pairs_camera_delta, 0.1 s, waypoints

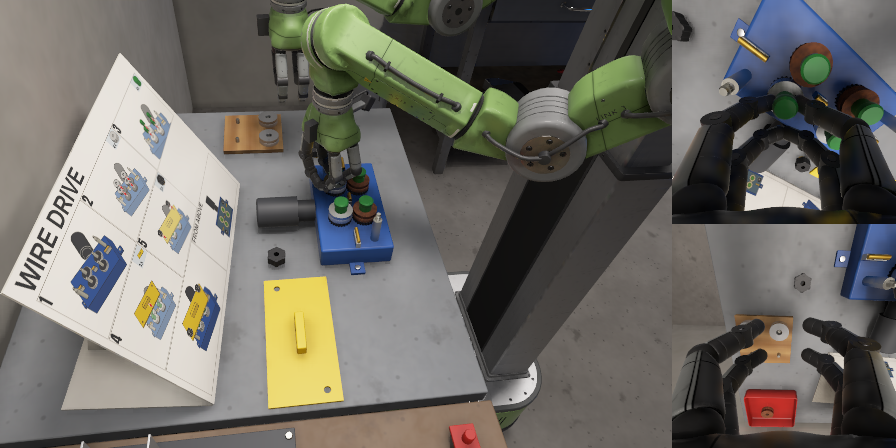R -86 -256 896, -5 67 74, 19 73 -65, 38, tips 18 -27 147, 18 27 147, -18 27 146, -18 -27 147. L -14 -79 829, -6 67 74, 66 58 -47, 13, tips 19 15 145, 18 -14 144, -18 -5 144, -18 5 144. Base. Camera 635, 6 -67 -74

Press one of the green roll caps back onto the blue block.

R: position x=+0 y=+0 z=+0 rotation rx=+0.2 ry=+0.1 rz=-0.2 grip=+1 index index_x=+0 index_y=+0 index_z=+0 middle middle_x=+0 middle_y=+0 middle_z=+0 ring ring_x=+0 ring_y=+1 ring_z=-1 | L: rotation rx=+0.2 ry=+0.0 rz=+0.1 grip=+3 thumb thumb_x=+0 thumb_y=+1 thumb_z=+0 index index_x=+0 index_y=-1 index_z=+0 middle middle_x=+0 middle_y=-1 middle_z=+0 ring ring_x=+0 ring_y=+1 ring_z=+0 | base forward=+0 left=+0 turn_left=+0.0
